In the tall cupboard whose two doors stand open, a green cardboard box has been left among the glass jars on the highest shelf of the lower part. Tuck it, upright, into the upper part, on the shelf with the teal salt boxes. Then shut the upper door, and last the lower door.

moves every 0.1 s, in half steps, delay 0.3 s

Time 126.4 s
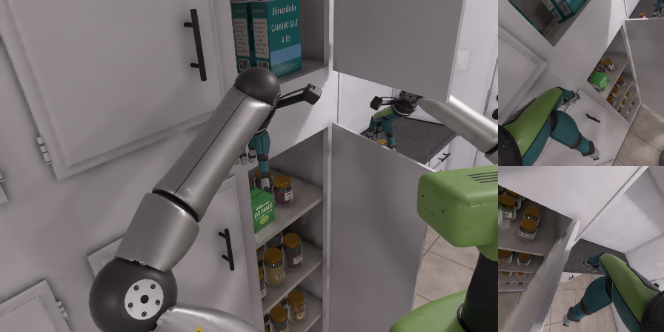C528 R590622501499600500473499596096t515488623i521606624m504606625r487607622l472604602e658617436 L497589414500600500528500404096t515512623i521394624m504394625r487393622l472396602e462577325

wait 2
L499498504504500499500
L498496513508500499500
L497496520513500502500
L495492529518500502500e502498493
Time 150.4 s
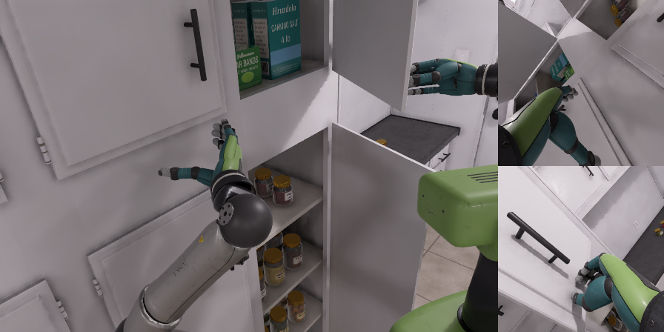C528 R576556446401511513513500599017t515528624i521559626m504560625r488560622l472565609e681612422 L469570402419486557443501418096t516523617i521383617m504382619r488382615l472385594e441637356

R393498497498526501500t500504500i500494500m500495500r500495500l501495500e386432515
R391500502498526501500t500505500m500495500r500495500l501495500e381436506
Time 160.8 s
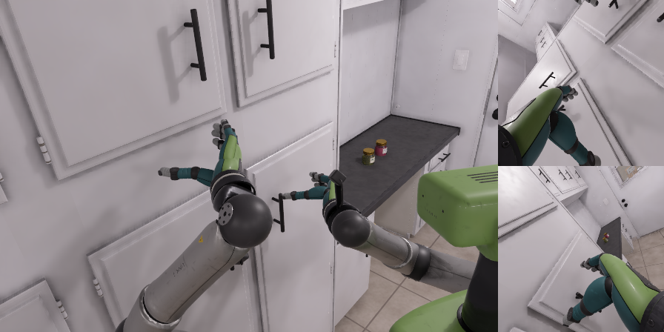C528 R523620447428517567568500573096t515487623i521601626m504606626r488607621l473601604e593671428 L469570402419486557443501418096t516523617i521383617m504382619r488382615l472385594e441637356

hold
hold
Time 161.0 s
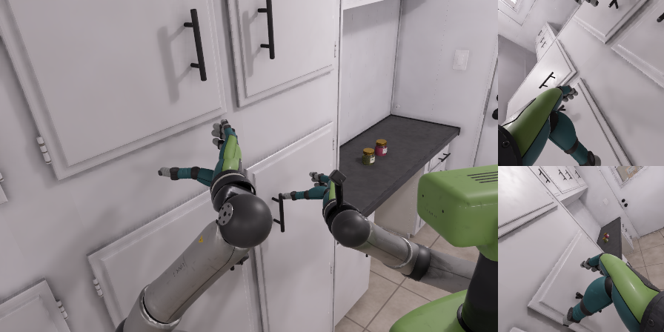C528 R523620447428517567568500573096t515487623i521601626m504606626r488607621l473601604e593671428 L469570402419486557443501418096t516523617i521383617m504382619r488382615l472385594e441637356

hold
hold
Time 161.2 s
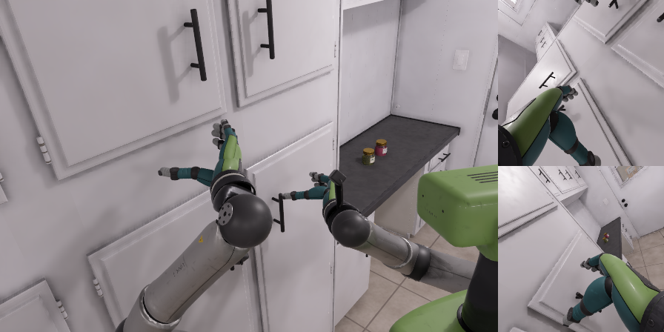C528 R523620447428517567568500573096t515487623i521601626m504606626r488607621l473601604e593671428 L469570402419486557443501418096t516523617i521383617m504382619r488382615l472385594e441637356

hold
hold
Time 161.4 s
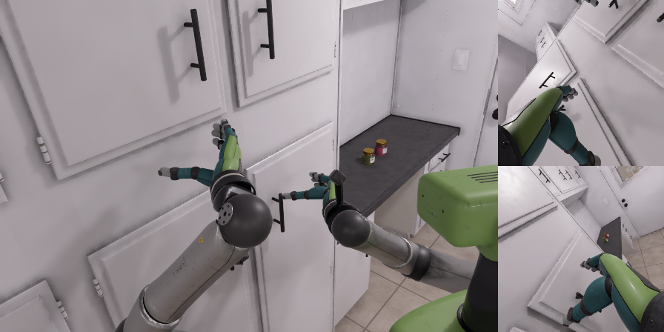C528 R523620447428517567568500573096t515487623i521601626m504606626r488607621l473601604e593671428 L469570402419486557443501418096t516523617i521383617m504382619r488382615l472385594e441637356

hold
hold
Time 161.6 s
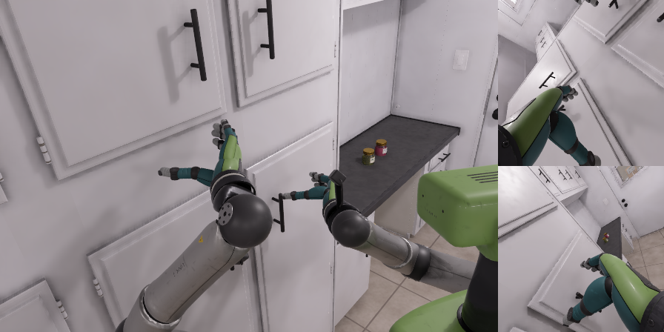C528 R523620447428517567568500573096t515487623i521601626m504606626r488607621l473601604e593671428 L469570402419486557443501418096t516523617i521383617m504382619r488382615l472385594e441637356

done
